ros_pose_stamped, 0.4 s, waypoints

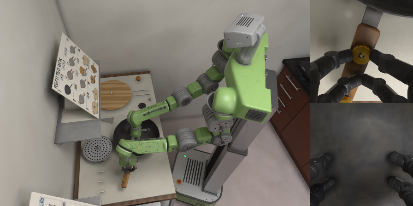R 500 152 30, 1 1 -100, -25 97 0, 70, tips 19 -43 146, 18 43 147, -18 43 147, -18 -43 146. L 461 381 101, 0 0 -100, -91 -41 0, 17, tips 19 16 146, 18 -17 146, -18 -4 145, -18 5 145. Base. Camera 200 825 1327, 16 -61 -78, -96 -29 2
right_pose: {position: {x: 0.4998, y: 0.1518, z: 0.0304}, orientation: {x: -0.128, y: 0.992, z: 0.003, w: 0.004}}
right_gripper: {position: 0.0699}
right_thumb: {thumb_x: 0.0189, thumb_y: -0.0431, thumb_z: 0.1464}
right_index: {index_x: 0.0184, index_y: 0.0428, index_z: 0.1465}
right_middle: {middle_x: -0.0184, middle_y: 0.0431, middle_z: 0.1466}
right_ring: {ring_x: -0.0184, ring_y: -0.0429, ring_z: 0.1465}
left_pose: {position: {x: 0.4612, y: 0.3806, z: 0.1009}, orientation: {x: 0.840, y: -0.543, z: -0.001, w: 0.001}}
left_gripper: {position: 0.0165}
left_thumb: {thumb_x: 0.0188, thumb_y: 0.0159, thumb_z: 0.1456}
left_index: {index_x: 0.0184, index_y: -0.0166, index_z: 0.1458}
left_middle: {middle_x: -0.0184, middle_y: -0.0039, middle_z: 0.1453}
left_ring: {ring_x: -0.0184, ring_y: 0.0055, ring_z: 0.1453}
base: {forward: 0.0000, left: 0.0000, turn_left: 0.000}

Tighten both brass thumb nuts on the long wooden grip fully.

right_pose: {position: {x: 0.4953, y: 0.1496, z: 0.0163}, orientation: {x: -0.128, y: 0.992, z: 0.001, w: -0.003}}
right_gripper: {position: 0.0736}
right_index: {index_x: 0.0184, index_y: 0.0461, index_z: 0.1479}
right_middle: {middle_x: -0.0184, middle_y: 0.0421, middle_z: 0.1466}
right_ring: {ring_x: -0.0184, ring_y: -0.0400, ring_z: 0.1474}
left_pose: {position: {x: 0.4653, y: 0.3819, z: 0.1009}, orientation: {x: 0.786, y: -0.619, z: -0.002, w: 0.001}}
left_gripper: {position: 0.0020}
left_thumb: {thumb_x: 0.0181, thumb_y: -0.0087, thumb_z: 0.1328}
left_index: {index_x: 0.0184, index_y: 0.0192, index_z: 0.1252}
left_middle: {middle_x: -0.0184, middle_y: 0.0294, middle_z: 0.1214}
left_ring: {ring_x: -0.0184, ring_y: -0.0278, ring_z: 0.1221}
base: {forward: 0.0000, left: -0.0001, turn_left: 0.000}
